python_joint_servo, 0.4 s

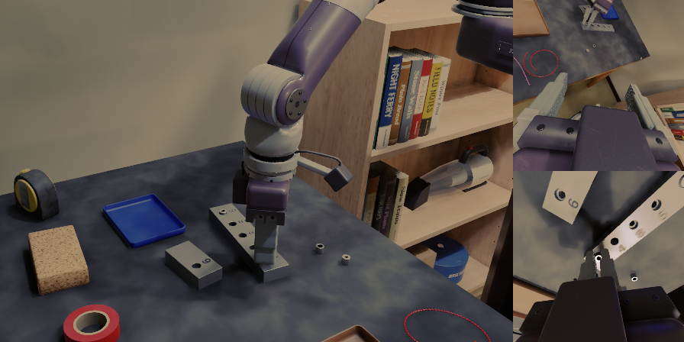R joints -1 83 0 47 0 50 51, 607 -181 857, -1 0 -100, -77 -64 1, 11. L joints 10 18 44 125 -66 -59 17, 363 64 1027, 42 -72 -55, -68 -65 33, 94. Torso joints 803. Camera 1071 252 1302, -63 -63 -46, -72 69 5
right.servo_j([-0.016, 1.450, -0.002, 0.828, -0.006, 0.877, 0.897])
right.gripper.move(0.011)
left.servo_j([0.171, 0.307, 0.765, 2.175, -1.153, -1.029, 0.295])
left.gripper.move(0.094)
torso.move(0.803)

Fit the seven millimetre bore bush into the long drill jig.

right.servo_j([-0.014, 1.465, -0.004, 0.815, -0.007, 0.880, 0.897])
right.gripper.move(0.000)
